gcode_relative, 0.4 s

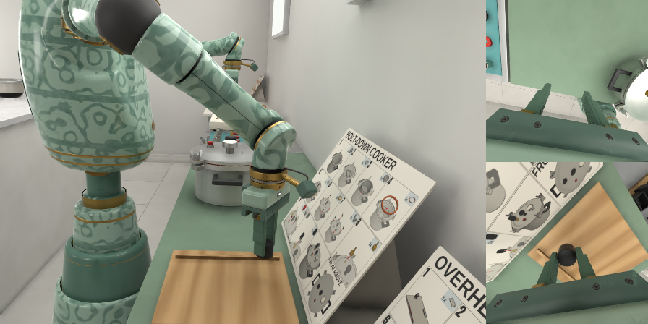R 390 -477 81, 1 0 -100, -61 -80 0, 32. L 411 329 254, 0 0 -100, -13 -99 0, 60. Base. Camera 242 -1114 422, 15 95 -27, 99 -14 4

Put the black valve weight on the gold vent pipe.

T1 G91 G1 X-1.0 Y100.6 Z40.7 A0.0 B0.0 C0.0 S0.0
